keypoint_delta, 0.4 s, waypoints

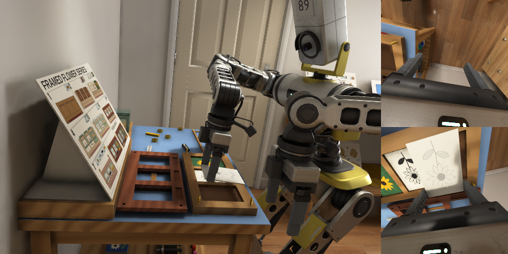R 81 323 701, -11 99 -1, 11 1 -99, 84. L 212 301 487, 0 100 0, 10 0 -100, 98. Base. Camera 403, 3 28 96, 99 -10 0

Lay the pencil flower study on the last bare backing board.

R502528479497500492496498504 L500500500 B500500500
